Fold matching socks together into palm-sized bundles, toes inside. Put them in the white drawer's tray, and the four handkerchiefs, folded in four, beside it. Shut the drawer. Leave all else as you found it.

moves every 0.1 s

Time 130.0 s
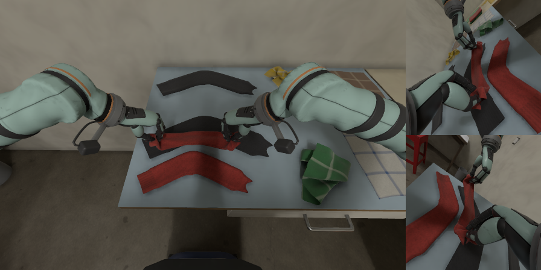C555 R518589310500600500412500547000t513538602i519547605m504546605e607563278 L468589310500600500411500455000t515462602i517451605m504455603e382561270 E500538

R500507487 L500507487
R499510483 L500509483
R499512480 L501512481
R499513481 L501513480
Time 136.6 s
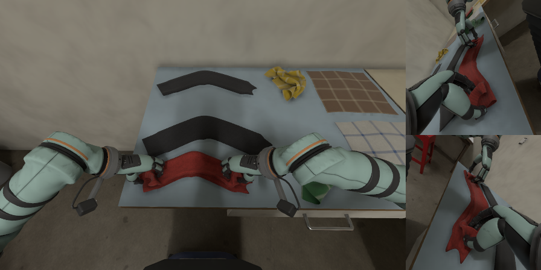C555 R521607291500600500412500547012t514532601i517554604m503558603e611580265 L464607292501600500411501455033t513484604i517438605m503438604e387597249 E500538

R498501500t502518492i499484495m500490498 L502501501m500504501
R498500500t501510496i500488496 L502501501t500497501i500504501m500504501
R498499501m500495499 L502501500t500497501m500504501
R498500501t501511496i500487496m500495500 L502501500t500496500i500504500m500504500
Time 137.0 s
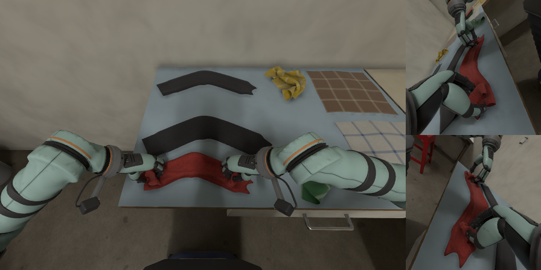C555 R520607291500600500412500547000t515538599i517550603m503551602e610580266 L465607292500600501411501455025t513481605i517443605m503443605e388597250 E500538

R498500501t501513494i500486495m500494499 L502502501t500494500i500505500m500505500
R498500501t501515494i500485495 L502502501t500494499i500505500m500505500
R497500501t502517492i500483493m501493498 L502501500t500495500
R497500501t502519491i499482493 L501502500t500495500i501504500m500504500
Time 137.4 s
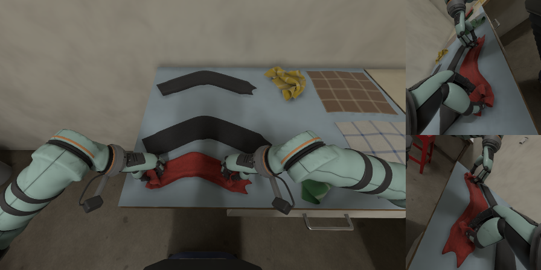C555 R519607292500600500412500547000t515538600i519549604m503549603e609580267 L466607293500600500411501455014t513475604i517448605m503448605e389597252 E500538

R497501501t502520490i498482492m501492497 L501502501i501504500m500504500
Rt502521489m500492497 L501501500t500495500i500504501m500504501
R498500500i496483492m500492497 L502502500t500494499i500504500m500504500
Ri501481491 L501502500t500493499i500505500m500505500
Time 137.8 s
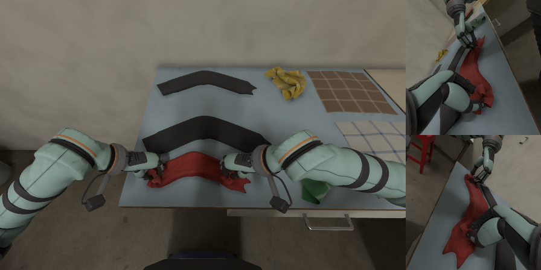C555 R518607292500600500412500547000t511538601i514549604m503548604e609580268 L467607294500600501411501455008t513473605i517452606m503453605e390597253 E500538

R499501500t506522488 Lt500496499i500506499m500505500
Ri501480491m501491496 Lt500497499i500502500m500505500
Li500500499m500506500
Lt500493498i500504499m500502499
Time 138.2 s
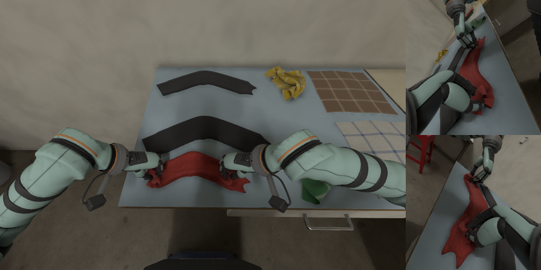C555 R518607293500600500412500547000t514538601i519548605m504547604e608581268 L467607294500600500411500455006t513474605i518454606m503456606e389597253 E500538

R500500499500500500500t502516493i498485494m499494498 Lt501480493i499512495m501505497
R501499498500501501500t501512495i498488495m499495498 Lt503469486i498520491m501508494
R501498498501502501500t501509496i498490496m499497498 Lt504465482i498522488m501510494
R502496497501502501500t500502500i498495499m500499500
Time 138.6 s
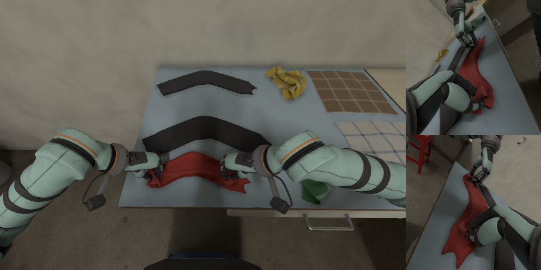C555 R518607292499600501413499549000t513537602i518548605m503547604e609581267 L467607293500600500411500455001t513471605i518457605m503458604e389597253 E500538

R502495497501502501500t499490502i499504500m500506501
R502496498501503502500t500492503i500502500m500503501
R502496498t500486502i500508500m500509501 Lm501510495
R503497498t500494501i500503500m500502500 Li498521489
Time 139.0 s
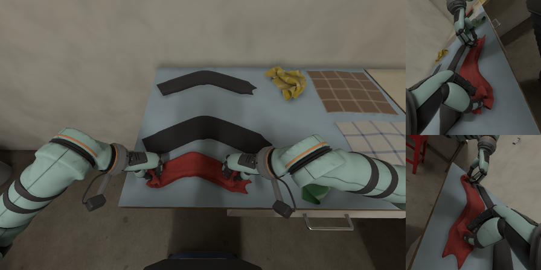C555 R519605291497600502414496552010t513529604i518551605m503551605e610580265 L467607293500600500411500455001t513471604i518457605m504458604e389597253 E500538

R503498498500500501500t500493500i500506500m500506500 Lt504466482
R503498497t500499500i500501500m500501500
R503498497501500501500t500495500i500506500m500505500 Li498521488
R503498497t500499500i500502500m500502500
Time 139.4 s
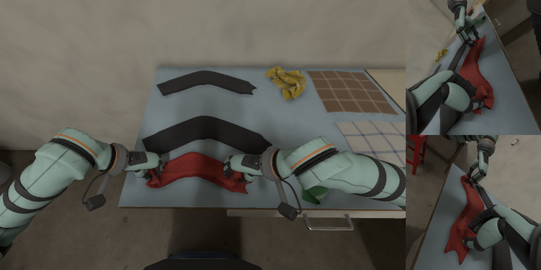C555 R520605291495600503415494552020t513523605i518556605m503556605e612580263 L467607293500600500411500455001t513471605i518457605m507458605e389597253 E500538

R503499497t500494500i500506500m500506500
R503499497t500498500i500502500m500502500
R502498498500500501500t500494500i500505500m500505500e501506494
R502498498t500498500i500502500m500502500e499511493
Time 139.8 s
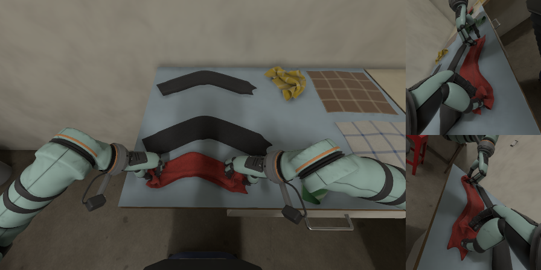C555 R522605290494600503415494552029t513519605i518560605m503560605e614580261 L467607293500600500411500455001t513471605i518458605m507458605e389597253 E500538

Rt500494500i500505500m500505500e497515493
R501499498501500500500t500490500i500509500m500509500e492520492
R500500499t500491500e493518492
R500502499e496510495
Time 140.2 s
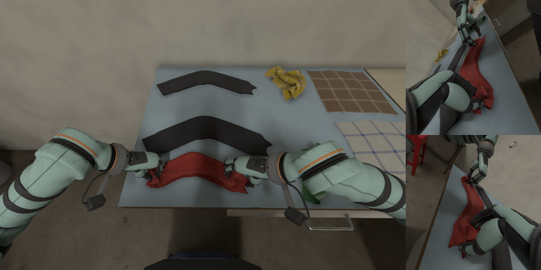C555 R522605289494600504415493552045t512511605i518568605m503569606e611588258 L467607293500600500411500455001t513471605i518458605m507458605e389597253 E500538

R500503499
R500505500
R499505500
R499503499
